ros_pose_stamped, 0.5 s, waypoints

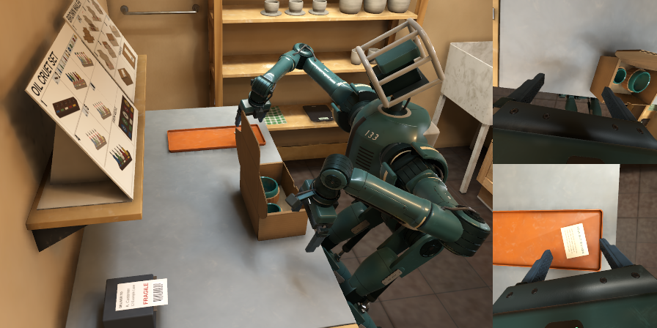R 423 -352 937, 12 -44 -89, -97 -25 0, 90. L 416 355 1012, 18 -24 -95, 5 -97 25, 110. Base. Camera 714 1115 1728, -16 -82 -55, -98 17 3
right_pose: {position: {x: 0.4235, y: -0.3520, z: 0.9369}, orientation: {x: 0.769, y: -0.594, z: 0.187, w: 0.143}}
right_gripper: {position: 0.0897}
left_pose: {position: {x: 0.4163, y: 0.3548, z: 1.0118}, orientation: {x: 0.988, y: 0.038, z: 0.086, w: 0.126}}
left_gripper: {position: 0.1097}
base: {forward: 0.0000, left: 0.0000, turn_left: 0.000}

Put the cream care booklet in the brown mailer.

right_pose: {position: {x: 0.4242, y: -0.3518, z: 0.9356}, orientation: {x: 0.769, y: -0.594, z: 0.187, w: 0.144}}
